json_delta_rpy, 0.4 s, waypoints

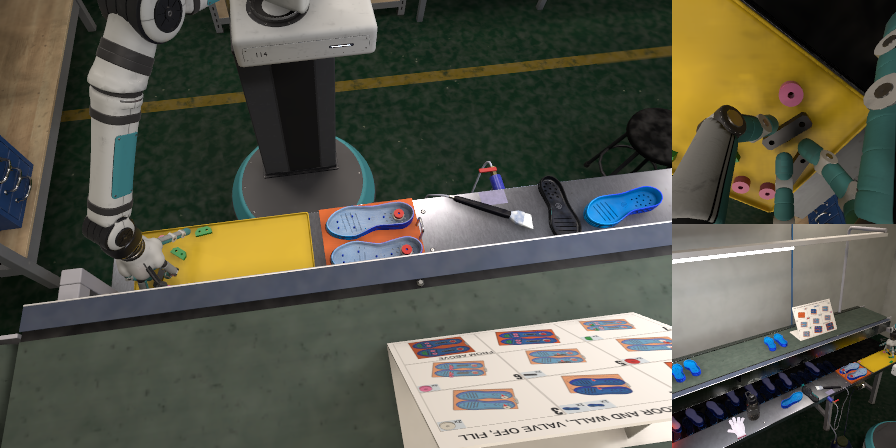R 548 -372 29, 0 0 -100, -35 -94 0, 29, tips 0 -22 146, 111 -36 131, 13 18 146, -13 18 146, -113 -36 129. Base. Camera 962 6 1035, -43 6 -90, 14 99 0

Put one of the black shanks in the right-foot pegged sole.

{"arm": {"position": {"x": 1.0, "y": -2.0, "z": -12.0}, "grip": 0.13, "thumb": {"thumb_x": 0.0, "thumb_y": 4.0, "thumb_z": 0.0}, "index": {"index_x": 2.0, "index_y": -1.0, "index_z": -2.0}, "middle": {"middle_x": -3.0, "middle_y": -3.0, "middle_z": 0.0}, "ring": {"ring_x": 2.0, "ring_y": -4.0, "ring_z": 0.0}, "little": {"little_x": 0.0, "little_y": 0.1, "little_z": 0.1}}}
